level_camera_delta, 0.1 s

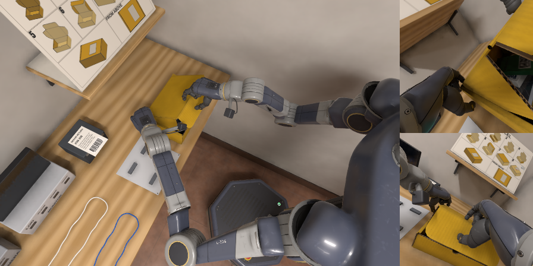R 49 720 472, -40 92 3, -84 -38 40, 25, tips 15 18 124, 15 73 125, 6 44 69, -10 40 62, -21 40 56. L -115 826 442, -11 94 33, 45 34 -82, 30, tips 15 -16 124, 15 -78 125, 6 -44 74, -10 -40 66, -22 -39 59. Base. Camera 889, 10 90 43, 99 -11 0

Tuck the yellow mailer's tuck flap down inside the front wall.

R497506502509500517502t499499500i500504500m500500505r500501502l500500501 L500500500t500500500i500500501m500500500r500500500l500500500 B500500500
